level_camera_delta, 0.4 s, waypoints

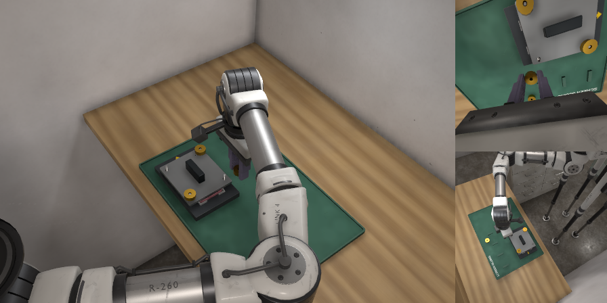R 28 743 644, 0 100 0, -54 0 84, 25. Base. Camera 819, 0 73 68, 100 -1 0

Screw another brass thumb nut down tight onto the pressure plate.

R473502504499425500494 B500500500
